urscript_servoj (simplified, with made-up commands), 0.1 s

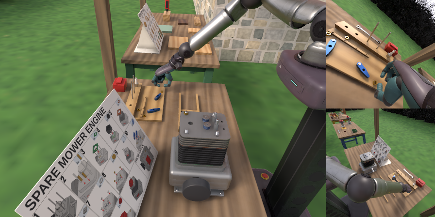R joints 63 84 40 74 -70 9 7, 582 -313 40, 0 0 -100, 100 -6 0, 8, tips 17 31 106, 18 63 108, 7 44 75, -10 40 66, -22 39 59. Torso joints 785. Base. Camera 527 687 628, 4 -81 -59, -100 -6 3
servoj([1.0994, 1.4728, 0.7030, 1.2888, -1.2240, 0.1500, 0.1142])
rq_move(234)
set_thumb([0.017, 0.031, 0.106])
set_index([0.018, 0.063, 0.108])
set_middle([0.007, 0.044, 0.075])
set_ring([-0.010, 0.040, 0.066])
set_little([-0.022, 0.039, 0.059])
set_torso([0.785])
set_base([0.000, 0.000, 0.0000])

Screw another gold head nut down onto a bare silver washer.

servoj([1.0879, 1.4927, 0.6872, 1.2716, -1.2322, 0.1321, 0.1229])
set_thumb([0.017, 0.030, 0.106])
set_little([-0.021, 0.039, 0.059])
set_base([0.000, 0.000, 0.0001])
